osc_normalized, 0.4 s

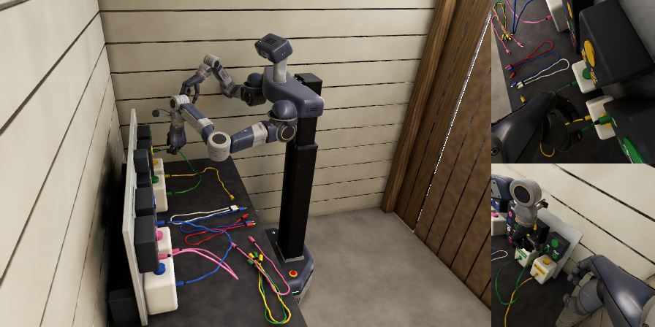R 427 -230 385, 15 23 -96, 94 27 22, 24, tips 15 28 124, 23 66 125, 7 67 125, -10 40 66, -21 39 60. L 558 1 249, 29 -58 -76, 11 -77 63, 20, tips 15 -29 124, 24 -64 125, 6 -64 125, -9 -40 66, -21 -39 59. Base. Camera 580 1482 1014, -22 -83 -51, -97 25 2

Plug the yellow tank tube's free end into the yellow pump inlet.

[0.049, 0.048, -0.009, 0.000, 0.000, 0.000, 0.50, 0.000, 0.000, 0.000, 0.000, 0.000, 0.000, 0.000, 0.000, 0.000, 0.000, 0.000, 0.000, 0.000, 0.000, 0.000, -0.038, 0.005, 0.015, 0.015, -0.003, -0.026, 0.58, 0.000, 0.000, 0.000, 0.000, 0.000, 0.000, 0.000, 0.000, 0.000, 0.000, 0.000, 0.000, 0.000, 0.000, 0.000, 0.000, 0.000, 0.000]
